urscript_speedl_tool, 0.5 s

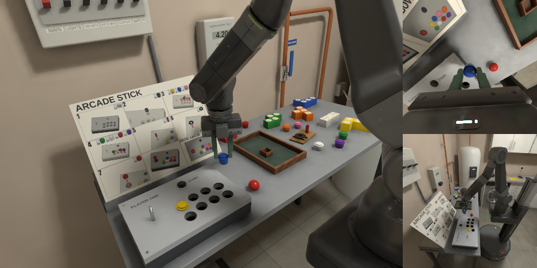R 29 388 612, 0 100 0, 100 0 0, 32. Base. Camera 1305, -4 46 89, 100 9 0

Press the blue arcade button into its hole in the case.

speedl(in_tool([-0.167, -0.135, -0.005, 0.00, 0.00, 0.00]), a=5)
rq_move(203)
set_base([0.000, 0.000, 0.000])
